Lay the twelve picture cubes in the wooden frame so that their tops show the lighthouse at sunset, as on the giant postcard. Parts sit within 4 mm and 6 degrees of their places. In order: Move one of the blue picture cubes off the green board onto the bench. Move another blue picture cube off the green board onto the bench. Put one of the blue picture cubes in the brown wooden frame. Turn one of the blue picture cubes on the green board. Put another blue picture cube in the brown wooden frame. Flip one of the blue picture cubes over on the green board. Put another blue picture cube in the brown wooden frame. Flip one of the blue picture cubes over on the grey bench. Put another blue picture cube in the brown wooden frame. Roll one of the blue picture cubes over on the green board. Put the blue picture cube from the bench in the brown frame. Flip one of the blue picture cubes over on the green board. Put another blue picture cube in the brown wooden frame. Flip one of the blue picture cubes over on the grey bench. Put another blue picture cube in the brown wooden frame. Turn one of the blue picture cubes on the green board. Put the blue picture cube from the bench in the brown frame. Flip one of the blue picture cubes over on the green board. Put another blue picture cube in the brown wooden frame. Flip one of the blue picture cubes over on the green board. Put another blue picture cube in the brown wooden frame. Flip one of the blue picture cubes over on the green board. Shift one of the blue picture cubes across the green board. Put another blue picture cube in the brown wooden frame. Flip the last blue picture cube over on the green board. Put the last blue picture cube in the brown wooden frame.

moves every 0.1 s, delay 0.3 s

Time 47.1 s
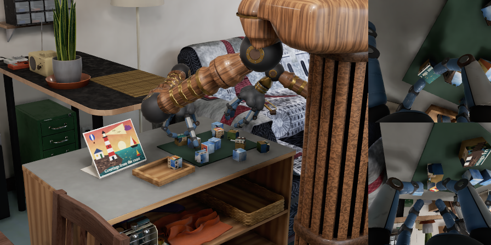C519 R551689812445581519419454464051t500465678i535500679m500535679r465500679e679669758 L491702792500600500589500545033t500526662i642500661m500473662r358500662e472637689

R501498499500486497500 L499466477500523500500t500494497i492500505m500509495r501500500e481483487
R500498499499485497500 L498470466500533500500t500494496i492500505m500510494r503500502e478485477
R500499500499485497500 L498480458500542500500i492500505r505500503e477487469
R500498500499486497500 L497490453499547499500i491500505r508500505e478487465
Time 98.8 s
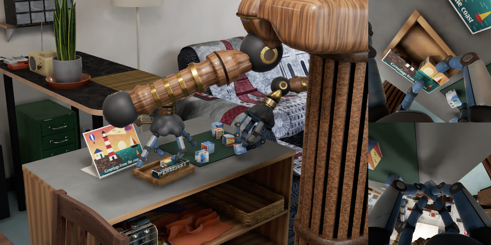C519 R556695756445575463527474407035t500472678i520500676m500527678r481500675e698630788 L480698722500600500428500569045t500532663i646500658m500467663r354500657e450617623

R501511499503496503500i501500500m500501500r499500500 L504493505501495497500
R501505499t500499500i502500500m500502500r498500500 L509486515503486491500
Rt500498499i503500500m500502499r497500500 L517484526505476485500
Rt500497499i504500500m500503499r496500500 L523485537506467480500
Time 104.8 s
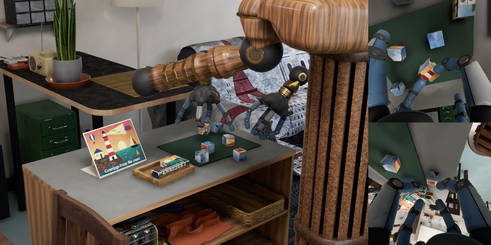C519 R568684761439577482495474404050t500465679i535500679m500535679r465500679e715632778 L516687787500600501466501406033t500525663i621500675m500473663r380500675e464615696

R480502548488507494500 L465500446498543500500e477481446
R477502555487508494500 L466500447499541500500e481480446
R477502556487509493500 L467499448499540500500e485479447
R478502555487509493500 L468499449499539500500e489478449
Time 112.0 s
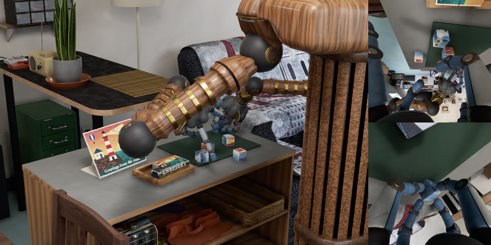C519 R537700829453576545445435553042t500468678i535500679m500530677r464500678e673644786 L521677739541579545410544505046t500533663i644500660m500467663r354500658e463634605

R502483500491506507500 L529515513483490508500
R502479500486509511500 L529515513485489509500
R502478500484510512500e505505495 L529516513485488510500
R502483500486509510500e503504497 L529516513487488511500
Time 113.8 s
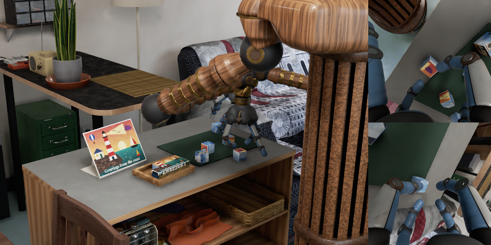C519 R537688830443576529474449582050t500465679i535500679m500535679r465500678e677648782 L552698754500600500417500445046t500533663i644500660m500467663r354500657e472638689

hold
R501499499499501500500 L501502500
R501498498499502500500 L501505500500499500500
R501498497499502500500 L501509500
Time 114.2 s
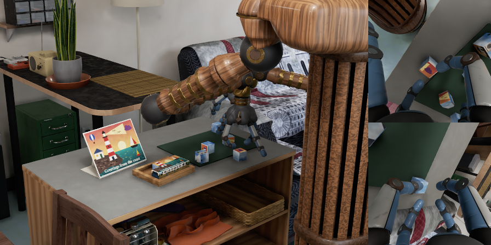C519 R536688829443576529474449582050t500465679i535500679m500535679r465500678e677648782 L552698754500600500417500445046t500533663i644500660m500467663r354500657e472638688

R500499497500502500500 L500512499t500498500i502500498m500503500
R500499497500502501500 L500510499t500493500m500505500
R500499496499502501500 L500506499t500491500
R501498497 Lt500494500i503500497m500505500
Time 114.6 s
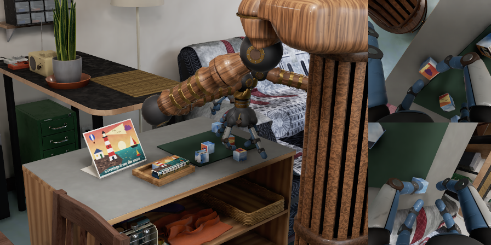C519 R537688829443577530475450583050t500465679i535500679m500535679r465500678e676649782 L552700754500600500417500444046t500533663i644500660m500467663r354500657e473639688

R501498497499501500500 Lt500499500m500505500
R501499497499502500500 L501500499t500499499i503500497m500504498r501500501
R500499497500502500500 Lt500497497i500500499m500505496r506500505
R500499497500502500500 L500501499i498500501r507500506
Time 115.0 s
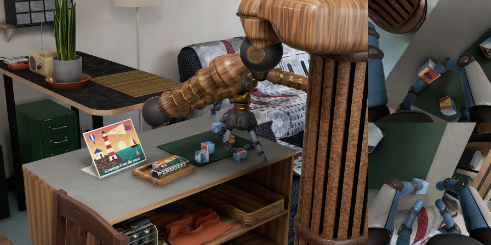C519 R537687828443577530478451584050t500465679i535500679m500535679r465500678e676650781 L552703754500600500417500444034t500526663i642500661m500472663r354500657e473640687

R501499497499502500500 L500499499t500495498i498500502m500505498r508500506
R501499495498503500500 L499494499i499500500r508500506
R501499494498505501500 L496486498500502500500i501500499r508500506
R501499491497508501500 L488474496500507500500t500496497i500500499m500507496r507500505e487481500
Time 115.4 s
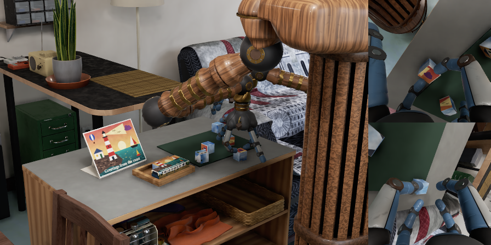C519 R537687827444577531481451585050t500465679i535500679m500535679r465500678e676651780 L552703754500600500417500444034t500526662i637500665m500473662r359500662e473640687

R502498488496511501500 L477465494500512500500t500495497i501500500m500509495r508500505
R502499486496512502500e493510492 L462467491500520500500i500500499m500510494r508500505
R502499486496512502500 L449476487500527500500t500494497i499500500r508500505
R502499484495514502500 L442487486500530500500t500494496i495500503r509500505
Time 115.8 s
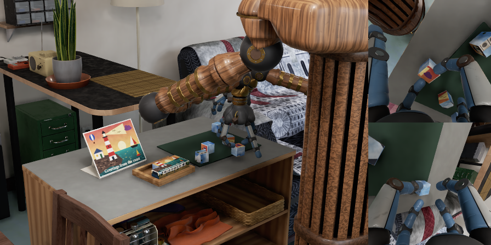C519 R537687824446578533490455589050t500465679i535500679m500535679r465500678e675653778 L548695753500600500413500450033t500525663i632500669m500472664r368500669e470636687

R502499480494517503500 L439495485500532500500i492500505
R504500473493524505500 L438499485499532500500i492500505r505500502
R506500467491531507500e479528466 L439499485499532500500i492500504r504500502e478468457
R507500462491536510500e475530459 L441499485500532500500e482468460
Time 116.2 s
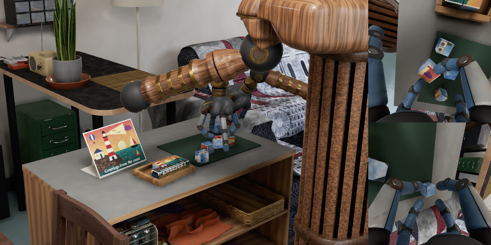C519 R539687818451579538510462592050t500465679i535500679m500535679r465500678e672659773 L526687748500600501401500489033t500525664i630500670m500473663r378500674e456622674

R507499459492540512500e471531453 L442499486500532501500i495500502r503500501
R507500458493540513500e470528451 L446499487500529501500i495500502
R507500460495538513500e473522454 L452499489500525500500
R507502468497531511500e480515463 L464502492500520500500
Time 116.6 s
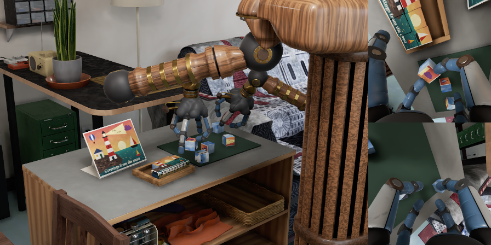C519 R541687804461579548556479580050t500465679i535500679m500535679r465500678e665671757 L499687741501600500407500538033t500525663i621500675m500473663r383500677e446609654

R505505479499521508500e488510475 L478505495500513501500
R504505490500511504500e493505487 L490505497500506501500
R502502496500504501500
L501500500
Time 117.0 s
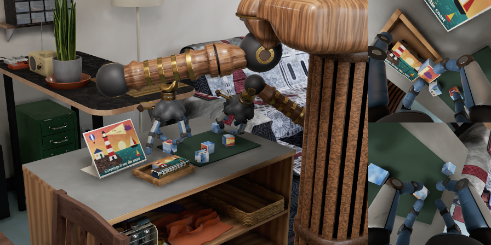C519 R544687789474577558590498543050t500465679i535500679m500535679r465500678e655682737 L480688737501600500426501567033t500525663i617500676m500473663r385500677e443600641

hold
hold
hold
hold
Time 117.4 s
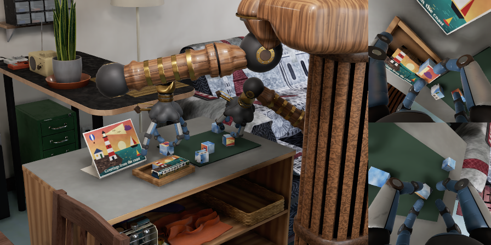C519 R545688788476577560593500537050t500465679i535500679m500535679r465500678e653683733 L478689736500600500428500570033t500525663i617500676m500473663r385500677e443599640

R503500500 L502498500
hold
L502498500
hold
L501499500500501500500
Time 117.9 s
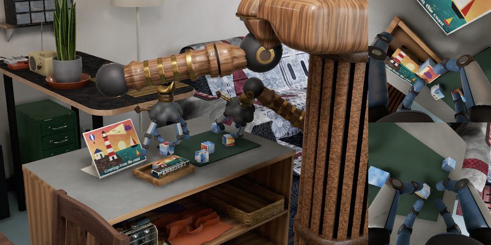C519 R545689788476577560593500538050t500465679i535500679m500535679r465500678e653683733 L478689736500600500428500569033t500525663i617500676m500473663r385500677e443600640

R502500499
R502506499 L501501500500501500500
R501513499500499500500 L501503500500502500500
R501520499 L501506500
R502523499t500503500i497500500m500497500r502500500e505505482 L501508500
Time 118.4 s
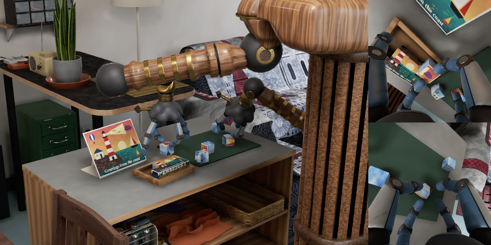C519 R545689788476577560593500538050t500465679i535500679m500535679r465500678e653684732 L478689737500600500429500570033t500525663i617500676m500473663r385500677e443599640

R502520499t500508500i492500500m500491500r508500500e505504485 L503509498
R502515500t500511500i489500500m500489500r511500500e503503489 L504508497
R501508499t500501499i498500499m500498499r502500499e501501495 L504507497
Rt500503498i495500497m500494496r505500497e501500500 L504506497
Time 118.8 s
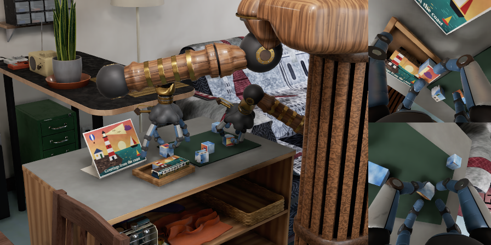C519 R545697788475577559592500538049t500466679i535500679m500534679r465500678e655686725 L478692737501600500430501571033t500525663i617500676m500473663r385500677e444601641

Rt500506497i492500496m500489494r507500496 L503505498
Rt500508497i490500496m500488495r509500496 L502505499
Rm500490496 L502506499
Rt500508497i496500498m500489496r504500499 L502507499
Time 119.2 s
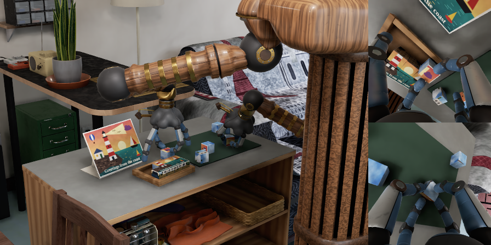C519 R545701788475577559592500538038t500471678i527500678m500529678r472500677e656687721 L479696736500600500430500571033t500525663i617500676m500473663r385500677e444603640

L502507500
L503507501
L503504501
hold
